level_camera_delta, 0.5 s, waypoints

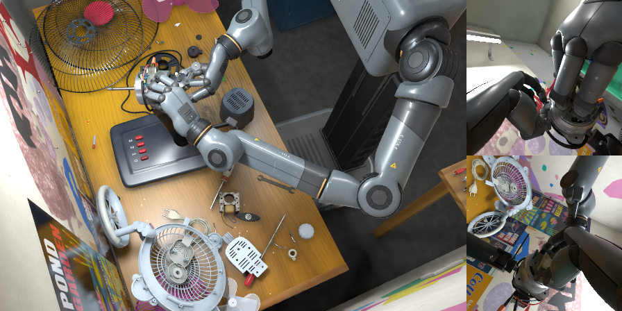R -94 976 579, -95 28 -12, 12 1 -99, 29, tips 16 24 123, 26 70 125, 6 70 126, -14 43 57. L -152 942 539, -76 44 47, 25 88 -41, 2, tips 17 -34 106, 25 -61 109, 6 -44 75, -13 -41 66. Base. Camera 1384, 3 93 38, 100 -4 0

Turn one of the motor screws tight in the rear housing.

R501499501500501500485t511556466i497466486m500466482r500500500 L502502500502498502505t501506503i500501500m500500500r500500500 B500500500
